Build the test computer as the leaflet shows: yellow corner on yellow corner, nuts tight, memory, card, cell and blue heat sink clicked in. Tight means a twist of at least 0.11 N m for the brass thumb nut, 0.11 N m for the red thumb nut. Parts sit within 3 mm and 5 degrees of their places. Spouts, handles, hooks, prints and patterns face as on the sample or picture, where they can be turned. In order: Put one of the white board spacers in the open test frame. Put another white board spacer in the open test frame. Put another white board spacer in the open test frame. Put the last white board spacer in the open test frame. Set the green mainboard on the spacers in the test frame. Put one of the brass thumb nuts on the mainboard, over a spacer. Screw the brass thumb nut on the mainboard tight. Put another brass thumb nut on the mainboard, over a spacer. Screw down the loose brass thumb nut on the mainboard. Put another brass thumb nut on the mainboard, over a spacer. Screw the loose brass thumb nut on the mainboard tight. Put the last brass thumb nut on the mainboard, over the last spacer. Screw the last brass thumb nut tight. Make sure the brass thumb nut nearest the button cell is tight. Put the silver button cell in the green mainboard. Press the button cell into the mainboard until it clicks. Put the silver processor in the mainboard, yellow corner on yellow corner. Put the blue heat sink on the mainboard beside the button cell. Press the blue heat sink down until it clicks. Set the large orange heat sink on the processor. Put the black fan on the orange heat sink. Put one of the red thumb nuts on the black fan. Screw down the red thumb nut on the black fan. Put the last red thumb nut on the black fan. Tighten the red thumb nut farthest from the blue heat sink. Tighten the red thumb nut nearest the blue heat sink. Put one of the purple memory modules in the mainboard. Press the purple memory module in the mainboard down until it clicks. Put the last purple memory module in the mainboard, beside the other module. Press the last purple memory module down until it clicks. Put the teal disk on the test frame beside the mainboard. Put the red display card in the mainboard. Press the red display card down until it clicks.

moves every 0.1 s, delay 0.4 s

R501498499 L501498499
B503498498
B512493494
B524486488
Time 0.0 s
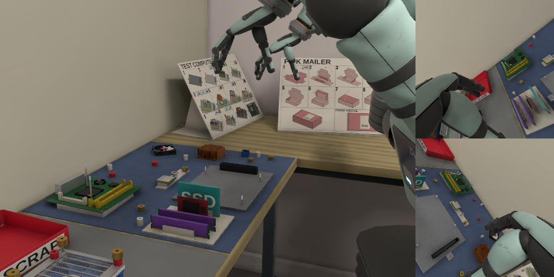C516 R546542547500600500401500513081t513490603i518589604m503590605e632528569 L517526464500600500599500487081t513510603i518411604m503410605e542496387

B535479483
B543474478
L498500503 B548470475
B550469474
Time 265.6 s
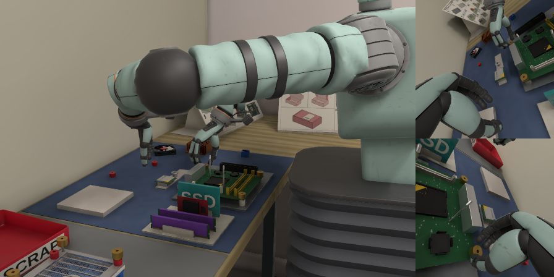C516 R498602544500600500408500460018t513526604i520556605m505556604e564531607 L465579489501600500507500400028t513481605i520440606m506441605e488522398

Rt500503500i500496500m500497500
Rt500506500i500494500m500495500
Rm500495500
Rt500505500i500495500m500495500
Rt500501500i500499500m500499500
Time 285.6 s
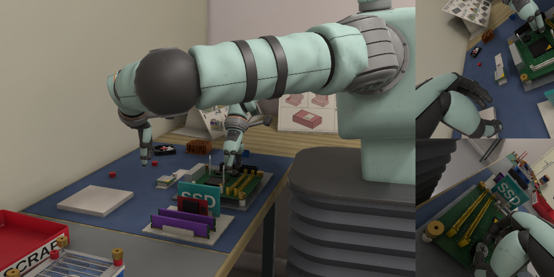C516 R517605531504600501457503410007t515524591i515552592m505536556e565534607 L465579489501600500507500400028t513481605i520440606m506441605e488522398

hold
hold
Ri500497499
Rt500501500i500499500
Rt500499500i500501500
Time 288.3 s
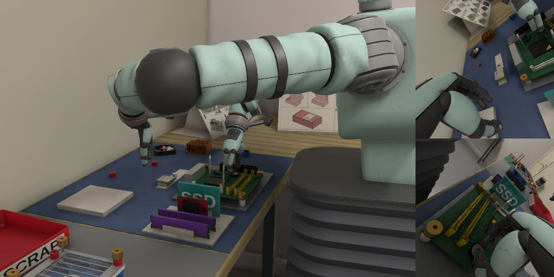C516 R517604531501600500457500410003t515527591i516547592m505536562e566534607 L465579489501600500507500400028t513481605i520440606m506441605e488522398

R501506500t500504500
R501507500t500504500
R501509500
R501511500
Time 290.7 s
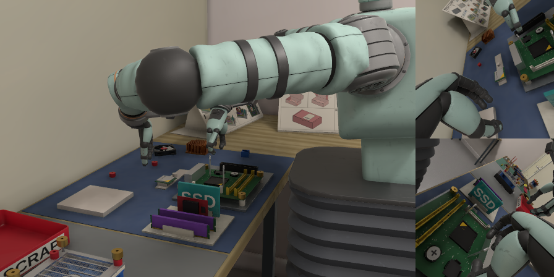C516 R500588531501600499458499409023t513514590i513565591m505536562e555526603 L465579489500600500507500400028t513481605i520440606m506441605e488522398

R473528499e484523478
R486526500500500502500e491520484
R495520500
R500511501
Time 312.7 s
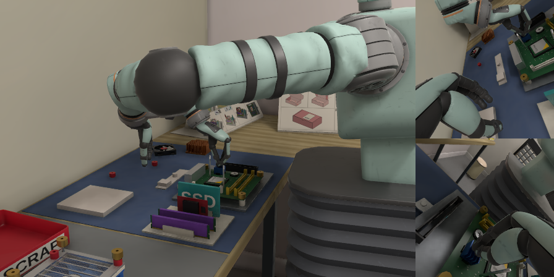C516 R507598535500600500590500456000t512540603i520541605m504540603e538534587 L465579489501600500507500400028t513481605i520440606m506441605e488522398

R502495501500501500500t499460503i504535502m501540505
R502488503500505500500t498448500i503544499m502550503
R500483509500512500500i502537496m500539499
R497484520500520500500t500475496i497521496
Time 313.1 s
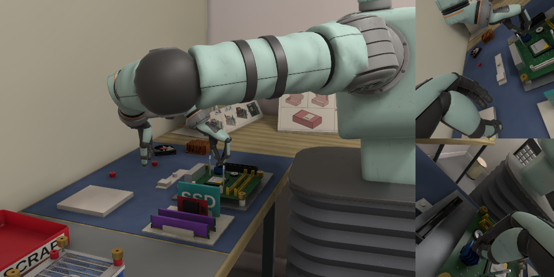C516 R508597535501600500590500455000t514540603i521547607m505543604e538534588 L465579489501600500507500400028t513481605i520440606m506441605e488522398

R495488527500526500500m499506498
R496493527500529500500t501497500
R496497525500529500500
R496499523500529500500
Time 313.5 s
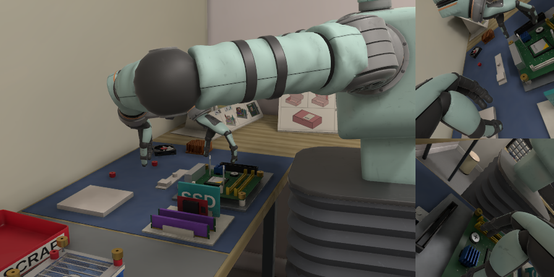C516 R506591542500600500577500436081t512491603i522587605m506589606e543530593 L465579489501600500507500400028t513481605i520440606m506441605e488522398

R497499522500529500500
R497499521501528500500
R497499519501528500500
R497499518500529500500e522492511
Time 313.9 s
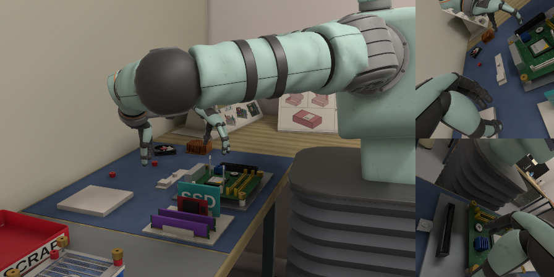C516 R504591551501600500546500411081t513489603i520589604m505589605e554529602 L465579489501600500507500400028t513481605i520440606m506441605e488522398

R497498518500529501500
R497498519500528501500
R498499518500528500500
R497499518500528500500
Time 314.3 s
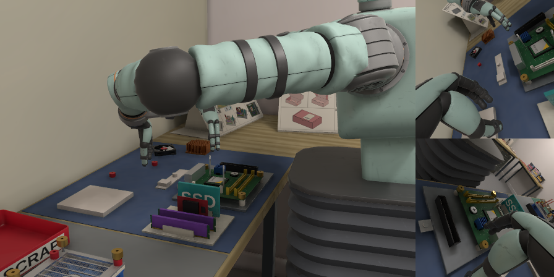C516 R502591562501600500497500400081t513490603i520589604m505589605e564526608 L465579489501600500507500400028t513481605i520440606m506441605e488522398

R497499517500528500500
R497499517501529501500
R497498518501529501500
R497498518500528500500
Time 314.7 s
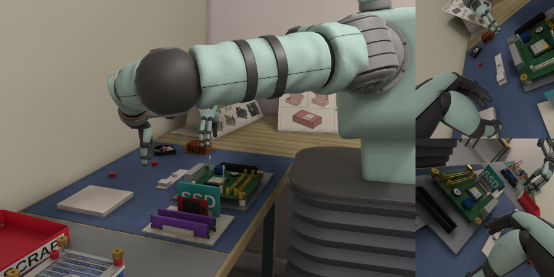C516 R501591570501600500454500411081t513490603i520589604m505589605e573523611 L465579489501600500507500400028t513481605i520440606m506441605e488522398

R497499518500528500500e505486501
R497498518501529500500e505486501
R497498518501529500500
R497499520500529501500
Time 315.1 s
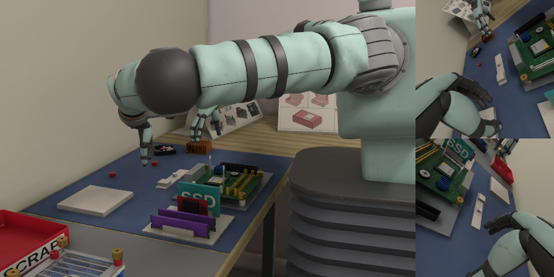C516 R499591578501600500424501436081t513490603i520589604m505589605e580518613 L465579489501600500507500400028t513481605i520440606m506441605e488522398

R496499522500529501500
R496499523501529500500
R496501524501529500500
R495505527501529500500
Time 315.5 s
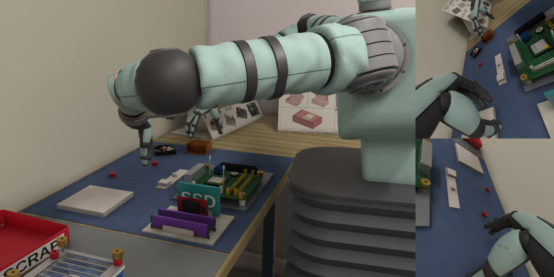C516 R497591586501600500403501475081t513490603i520590604m505589605e582514613 L465579489501600500507500400028t513481605i520440606m506441605e488522398

R495509525501526500500
R497513517500519500500
R499511509500512500500
hold
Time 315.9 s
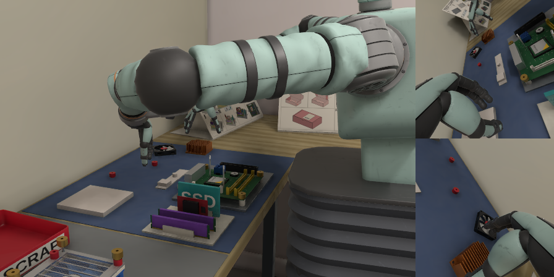C516 R495593599501600500403501524081t513490603i520590604m505589605e582516613 L465579489500600500507500400028t513481605i520440606m506441605e488522398

R501499499501501501500
hold
hold
R501506500
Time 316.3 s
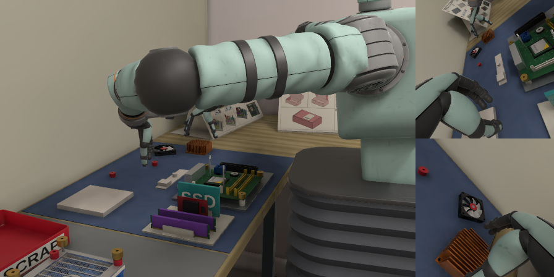C516 R494597603501600500408501538081t513490603i520590604m505589605e580520613 L465579489501600500507500400028t513481605i520440606m506441605e488522398

R501513501500499500500
R501514500
R501511500500499500500
R501508500
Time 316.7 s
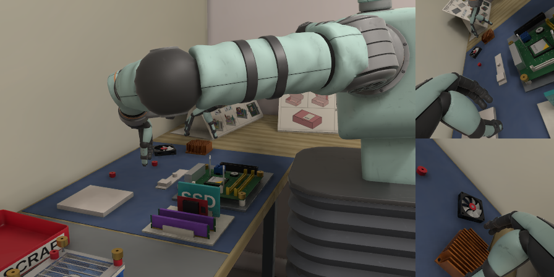C516 R494598603500600500408500538081t513490603i520590604m505589605e580521613 L465579489500600500507500400028t513481605i520440606m506441605e488522398

R501506499
R501502499
hold
Ri499499500
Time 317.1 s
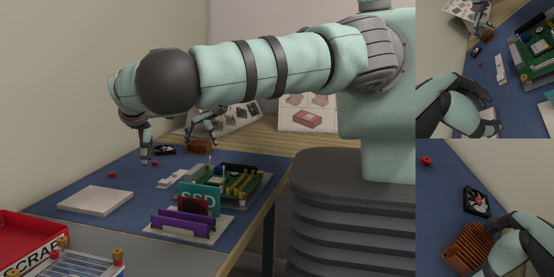C516 R494604604501600500407501537081t513490603i520590604m505589605e579525613 L465579489501600500507500400028t513481605i520440606m506441605e488522398

hold
Rt500507501m500497500
Rt500509501m500495500
hold
Rt500506500m500496500
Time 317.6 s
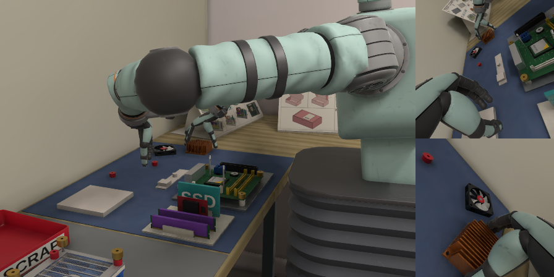C516 R494605604500600500407500537081t513490603i520589604m505589605e579525612 L465579489501600500507500400028t513481605i520440606m506441605e488522398

Rt500506500m500501500
Rt500506500
Rt500507500
Rt500507500
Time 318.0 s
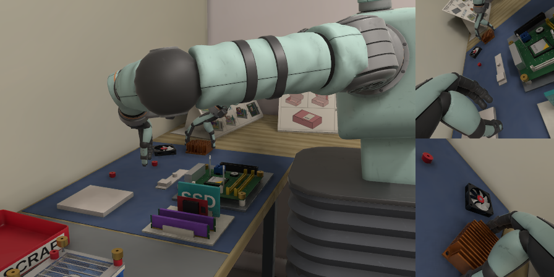C516 R494605604500600500407500537076t513499604i520589604m505586605e579525612 L465579489501600500507500400028t513481605i520440606m506441605e488522398

Rt500508500
Rt500507500i500494502m500499500
Rt500512499i500491502m500495500
Rt501517498i500488503m500491501
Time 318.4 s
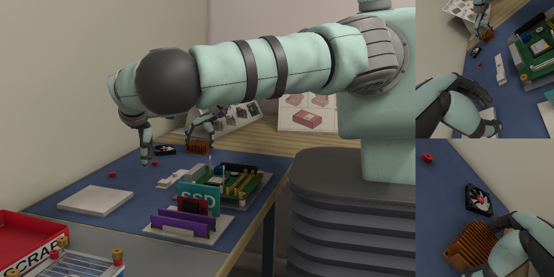C516 R494605604500600500407500537070t513506604i520589604m505587605e579525612 L465579489500600500507500400028t513481605i520440606m506441605e488522398

Rt501520498i500488503m500490501
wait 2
R501490498500497500500m500492500
R501482496500492500500
R502479490500486500500
R503479484500481500500
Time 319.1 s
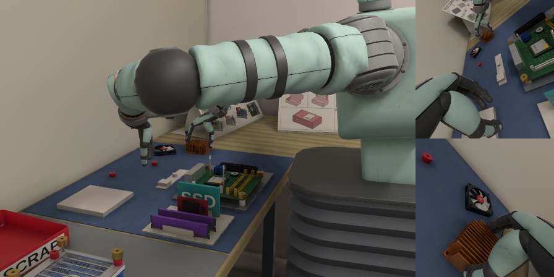C516 R494605604500600500407500537066t513508605i520587605m505586606e579525612 L465579489501600500507500400028t513481605i520440606m506441605e488522398

R503483481500478500500
R503488480500477500500e496487499
R503492481500477500500
R503493482499478500500
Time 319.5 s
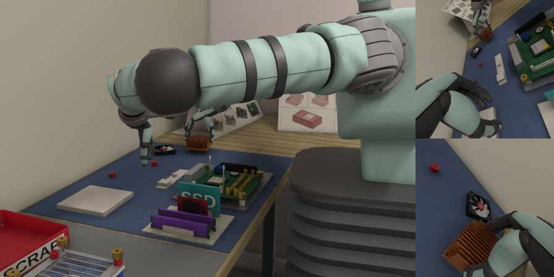C516 R495599601501600500402501521066t512508605i520586605m505585605e581519613 L465579489501600500507500400028t513481605i520440606m506441605e488522398

R503494483499478500500i499491502
R502494484500478500500
R502494484500477500500
R503494484500477500500t503520497
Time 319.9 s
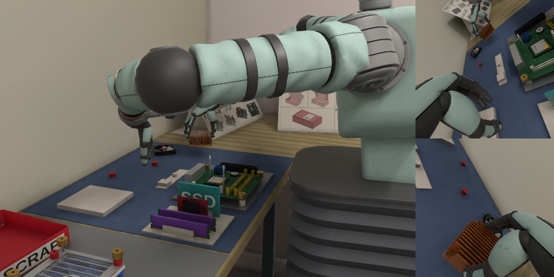C516 R496594593501600500401501486066t512508605i520586605m505585605e581514613 L465579489501600500507500400028t513481605i520440606m506441605e488522398

R503495485499478500500
R503495485499478500500
R502495485500477500500
R502495486500477500500
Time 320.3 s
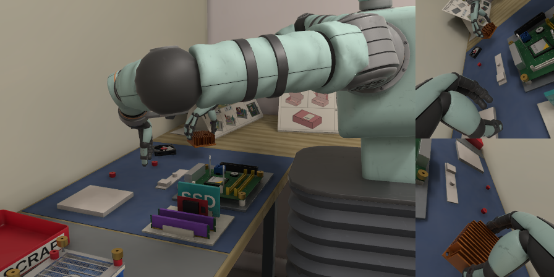C516 R496593586500600500411501454066t512508605i520586605m505585605e579515613 L465579489501600500507500400028t513481605i520440606m506441605e488522398

R502495487500478500500
R502494486500478501500
R503494487500478501500t500520497
R503495487500478500500
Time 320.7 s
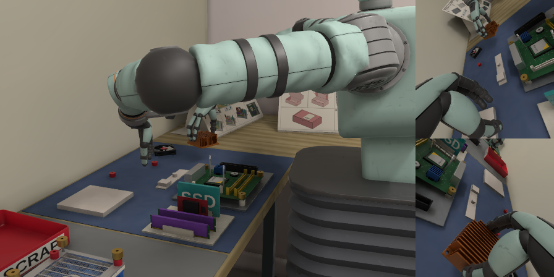C516 R497591579501600500436500423066t514508605i520587605m505585605e576519612 L465579489501600500507500400028t513481605i520440606m506441605e488522398

R502495487500478500500
R502496488500478500500e481503494
R502495487500478500500
R502495487500478499500
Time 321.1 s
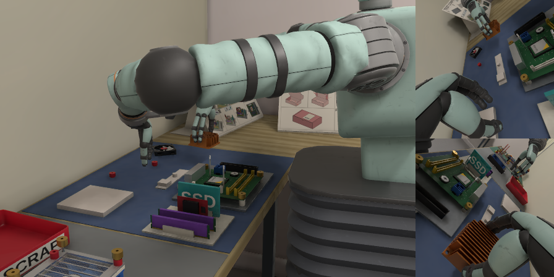C516 R498590574500600500462500408066t514508604i520587605m505585605e571523611 L465579489501600500507500400028t513481605i520440606m506441605e488522398

R502495488500478500500
R503495488500478500500
R503495488500478500500
R502495487500478500500
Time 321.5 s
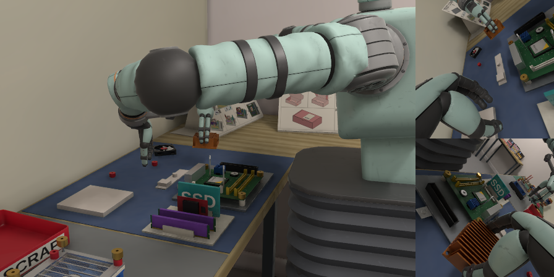C516 R499589569500600500496500400066t513508604i520587605m505586605e563524608 L465579489501600500507500400028t513481605i520440606m506441605e488522398

R502496487501478500500
R502495487500478500500
R503495488500478500500
R503495488500478500500
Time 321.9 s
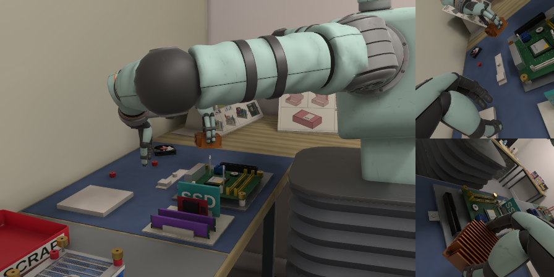C516 R500587564500600499530499405066t513508604i520587605m505586605e556525604 L465579489500600500507500400028t513481605i520440606m506441605e488522398

R503495488500478500500e481497486
R502495488500478500500e481496486
R502496487500478500500e483498486
R503496487500478500500
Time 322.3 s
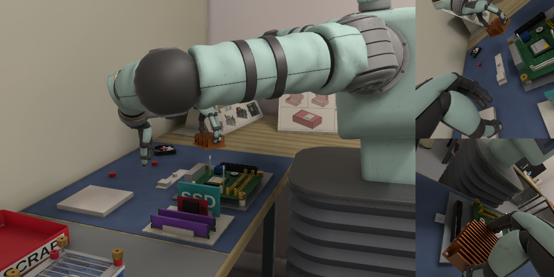C516 R500586558500600500561499421066t513508604i520587605m505586605e548526599 L465579489501600500507500400028t513481605i520440606m506441605e488522398

R503494488500478500500
R503495489500480500500
R502497493500487500500
hold
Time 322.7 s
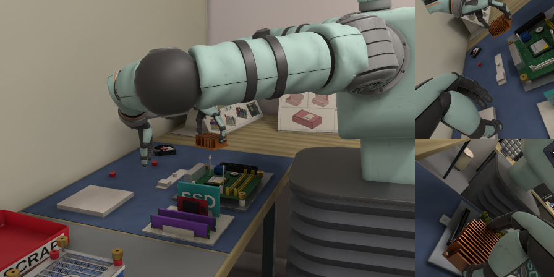C516 R501585552500600499587499450066t513508604i520587605m505586605e541524593 L465579489501600500507500400028t513481605i520440606m506441605e488522398

hold
hold
hold
hold
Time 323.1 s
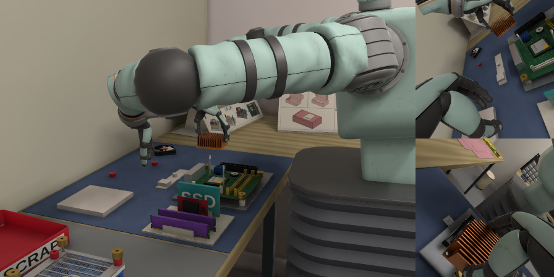C516 R501584549501600499595499469066t513508604i520587605m505586605e538524590 L465579489501600500507500400028t513481605i520440606m506441605e488522398

R501498499e496489497
Re493478495
Re493475494
Re493475492
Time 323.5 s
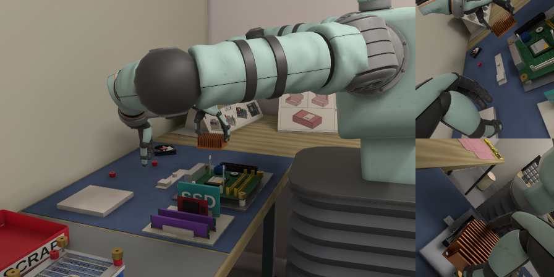C516 R501584549501600499595499469066t513508604i520587605m505586605e538524590 L465579489501600500507500400028t513481605i520440606m506441605e488522398

Re494476491
hold
hold
hold
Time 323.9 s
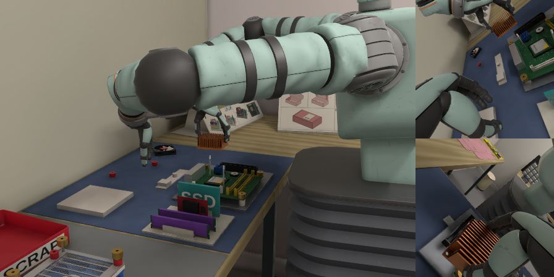C516 R501584549501600499595499468066t513508604i520587605m505586605e535513588 L465579489501600500507500400028t513481605i520440606m506441605e488522398

R502496492500493500500i499491502m501491501e494497492
R504494484500486500500e489495486
R504493480500482500500
R503493481500479500500
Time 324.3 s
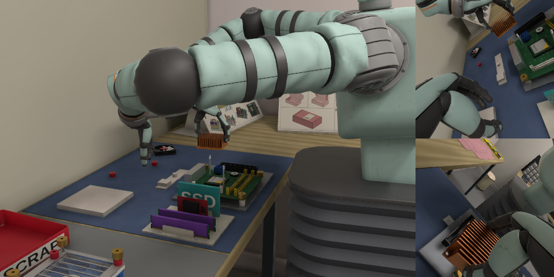C516 R501584549501600499595499470066t513508604i520587605m505586605e535510587 L465579489501600500507500400028t513481605i520440606m506441605e488522398

R503494483500477501500
R503495484500477501500
R504495486500477500500
R503494487500477500500
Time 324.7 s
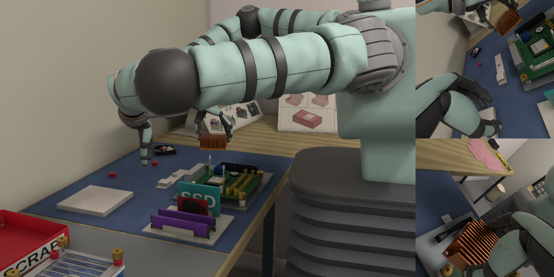C516 R502582542501600499600499495066t513508604i520587605m506586606e530508580 L465579489501600500507500400028t513481605i520440606m506441605e488522398

R503494486500477500500
R503495486500477500500
R503496487500477500500
R503496487499477500500
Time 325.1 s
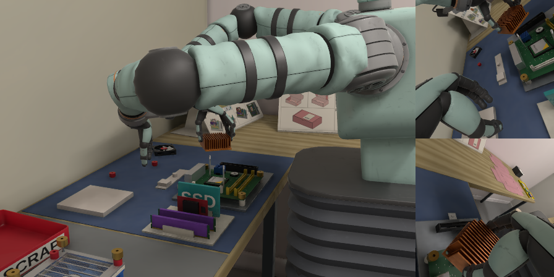C516 R503580535500600499595500531066t513508604i520587605m506586606e526507574 L465579489501600500507500400028t513481605i520440606m506441605e488522398

R504496486499477500500
R504497485500477501500
R503499484500478501500
R503501483500478500500
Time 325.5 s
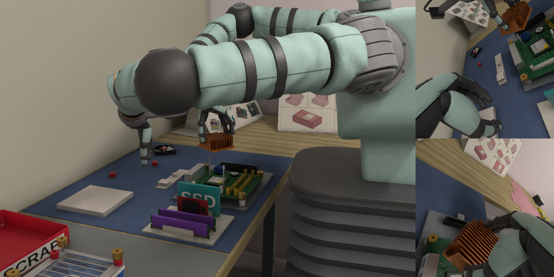C516 R504579529501600499578500563066t513508604i520587605m506586606e523507567 L465579489501600500507500400028t513481605i520440606m506441605e488522398

R504506485500481500500
R503510489500485500500
R502506495499491500500
hold
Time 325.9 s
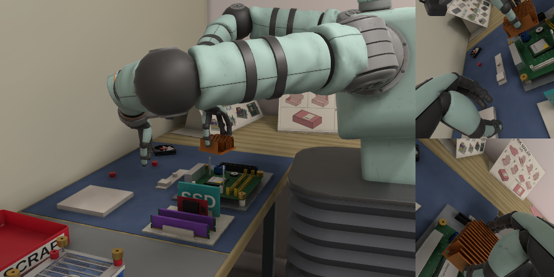C516 R505580521501600500548500588066t513508604i520587605m506586606e520508561 L465579489501600500507500400028t513481605i520440606m506441605e488522398

hold
hold
hold
R501499501
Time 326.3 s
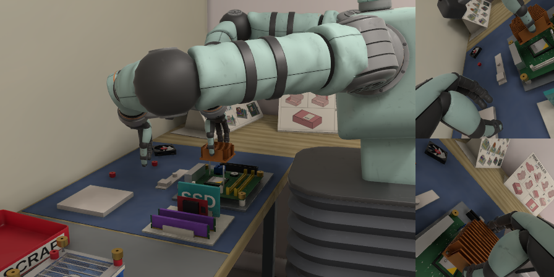C516 R505582518501600499538501593066t513508604i520587605m506586606e520511559 L465579489501600500507500400028t513481605i520440606m506441605e488522398

R502499502
hold
Rt502519498i499492502m499491501
hold
hold
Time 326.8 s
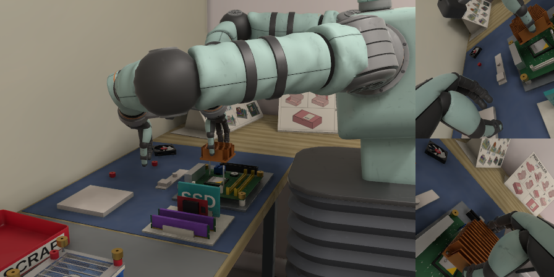C516 R506583518501600499538501592066t513508604i520587605m506586606e520511559 L465579489501600500507500400028t513481605i520440606m506441605e488522398

R499498498
R498497496501500500500
R499497497
hold
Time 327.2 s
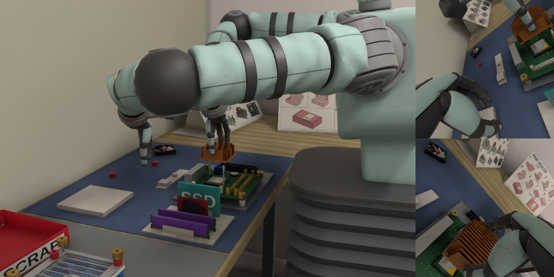C516 R506583519501600499538501592066t514508605i519587605m505586606e520511559 L465579489501600500507500400028t513481605i520440606m506441605e488522398

hold
hold
R501500500499498500500
R501502500t500520497i500492502
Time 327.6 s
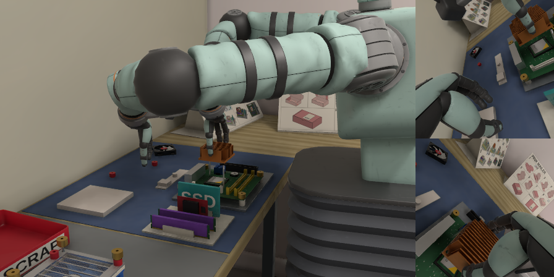C516 R505582517501600500538500592066t514508605i519587605m505586606e519511557 L465579489501600500507500400028t513481605i520440606m506441605e488522398

R502502500500499500500
R501501500
R501500501
R502501501
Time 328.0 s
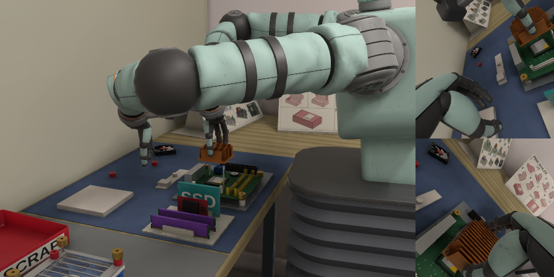C516 R505583517501600499536500593066t514508605i519587605m505586606e519512558 L465579489501600500507500400028t513481605i520440606m506441605e488522398

R502502500
R501501500
R501500501
hold
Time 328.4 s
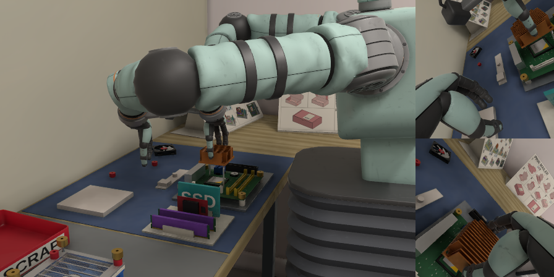C516 R505584517501600499536500593066t513509605i519587605m505586606e519513558 L465579489501600500507500400028t513481605i520440606m506441605e488522398

hold
hold
R502503500
R502507501
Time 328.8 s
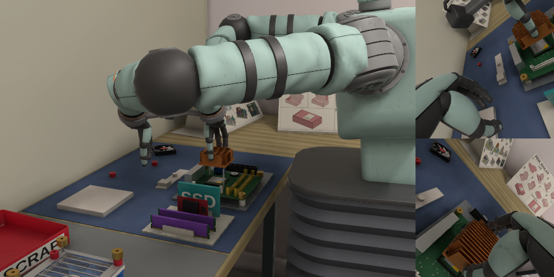C516 R505585517501600499536500593066t513509605i519587605m505586606e519514558 L465579489501600500507500400028t513481605i520440606m506441605e488522398

R501510501
R501513501
R501514501
R501512501
R502510500
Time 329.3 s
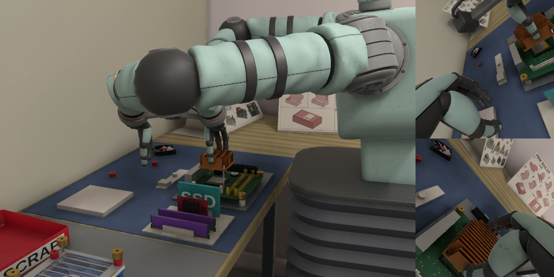C516 R505589517501600499536500593066t513509605i520587605m505586606e519517557 L465579489501600500507500400028t513481605i520440606m506441605e488522398

R502507500
R501505501
R501503501
hold
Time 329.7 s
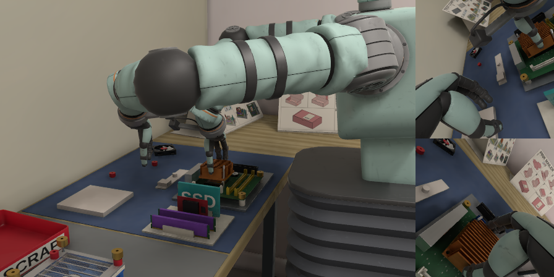C516 R505595517501600499536500593066t513509605i520587605m505586606e519522557 L465579489501600500507500400028t513481605i520440606m506441605e488522398

hold
hold
Rt500514498i500494501m500493500
Rt500505500i500498501m500498500
